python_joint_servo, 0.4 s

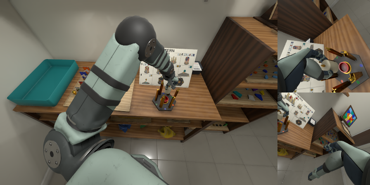R joints 169 53 58 123 79 -21 -25, 404 -253 422, 1 0 -100, 100 0 1, 81, tips 13 -10 103, 18 89 104, 3 90 105, -11 90 102. L joints 133 -7 3 93 -9 -10 -16, 580 109 175, -8 11 -99, -89 44 12, 31, tips 13 -16 104, 20 -60 106, 5 -61 105, -9 -36 47. Torso joints 738. Base. Head 33 53. Camera 116 39 684, 51 33 -80, 55 -84 0
right.servo_j([2.952, 0.923, 1.008, 2.151, 1.379, -0.369, -0.430])
right.gripper.move(0.081)
right.move_thumb(0.013, -0.010, 0.103)
right.move_index(0.018, 0.089, 0.104)
right.move_middle(0.003, 0.090, 0.105)
right.move_ring(-0.011, 0.090, 0.102)
left.servo_j([2.325, -0.130, 0.053, 1.624, -0.159, -0.170, -0.274])
left.gripper.move(0.031)
left.move_thumb(0.013, -0.016, 0.104)
left.move_index(0.020, -0.060, 0.106)
left.move_middle(0.005, -0.061, 0.105)
left.move_ring(-0.009, -0.036, 0.047)
torso.move(0.738)
base.move(0.000, 0.000, 0.000)
head.move(0.578, 0.920)

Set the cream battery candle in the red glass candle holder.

right.servo_j([2.954, 0.924, 1.008, 2.152, 1.380, -0.370, -0.429])
left.servo_j([2.164, -0.139, 0.042, 1.582, -0.146, -0.050, -0.291])
left.gripper.move(0.017)
left.move_thumb(0.014, -0.034, 0.100)
left.move_index(0.019, -0.050, 0.104)
left.move_middle(0.005, -0.051, 0.103)
